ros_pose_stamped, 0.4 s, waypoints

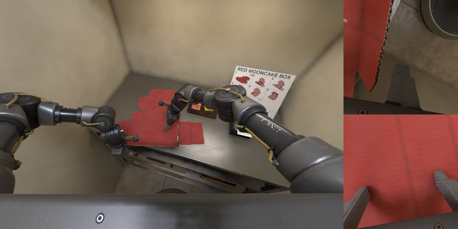R 583 37 869, -1 40 -92, 100 -3 -3, 96. L 378 248 888, 0 0 -100, -100 4 0, 0. Base. Head 0 54. Camera 123 0 1592, 58 0 -81, 0 -100 0
right_pose: {position: {x: 0.5827, y: 0.0373, z: 0.8694}, orientation: {x: -0.704, y: -0.680, z: -0.137, w: 0.152}}
right_gripper: {position: 0.0965}
left_pose: {position: {x: 0.3783, y: 0.2479, z: 0.8881}, orientation: {x: 0.694, y: -0.720, z: 0.000, w: 0.001}}
left_gripper: {position: 0.0000}
base: {forward: 0.0000, left: 0.0000, turn_left: 0.000}
head: {pan: -0.001, tilt: 0.950}

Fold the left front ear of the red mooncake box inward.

right_pose: {position: {x: 0.5825, y: 0.0375, z: 0.8656}, orientation: {x: -0.703, y: -0.681, z: -0.137, w: 0.151}}
left_pose: {position: {x: 0.3784, y: 0.2473, z: 0.8792}, orientation: {x: 0.694, y: -0.720, z: 0.001, w: 0.001}}
head: {pan: 0.002, tilt: 0.949}
